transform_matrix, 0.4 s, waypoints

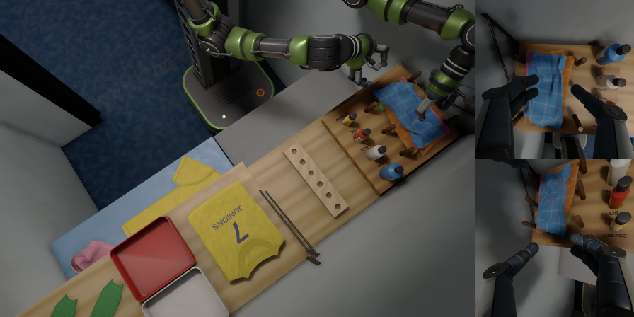R 577 165 497, 48 44 -76, 16 -90 -41, 49, tips 0 -34 146, 12 32 147, -12 32 146. L 762 223 504, 38 4 -92, -4 -100 -6, 49, tips 0 34 145, 12 -32 147, -12 -33 146. Base. Camera 700 -405 1376, -16 10 -98, 57 82 0
right matrix: 0.862 0.164 0.480 0.577 -0.074 -0.896 0.439 0.165 0.501 -0.414 -0.760 0.497; gripper: 0.049; thumb: 0.000 -0.034 0.146; index: 0.012 0.032 0.147; middle: -0.012 0.032 0.146
left matrix: 0.924 -0.040 0.380 0.762 -0.059 -0.998 0.038 0.223 0.378 -0.057 -0.924 0.504; gripper: 0.049; thumb: 0.000 0.034 0.145; index: 0.012 -0.032 0.147; middle: -0.012 -0.033 0.146
base: 0.000 0.000 0.000

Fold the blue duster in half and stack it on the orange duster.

right matrix: 0.851 0.193 0.488 0.554 -0.023 -0.915 0.402 0.122 0.524 -0.353 -0.775 0.506; gripper: 0.124; thumb: 0.000 -0.072 0.146; index: 0.012 0.074 0.146; middle: -0.012 0.074 0.146
left matrix: 0.913 0.002 0.407 0.715 -0.017 -0.999 0.043 0.223 0.407 -0.046 -0.912 0.513; gripper: 0.124; thumb: 0.000 0.072 0.147; index: 0.012 -0.074 0.147; middle: -0.012 -0.070 0.148
